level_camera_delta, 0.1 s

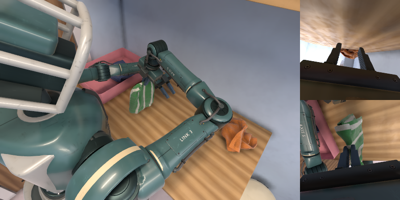R -15 493 592, -23 94 25, 64 34 -69, 7. L 134 669 690, 56 58 -58, 72 0 69, 45. Base. Camera 1475, 1 72 69, 100 -2 0

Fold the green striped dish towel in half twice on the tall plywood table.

R493507501504497503497 L500500500 B500500500
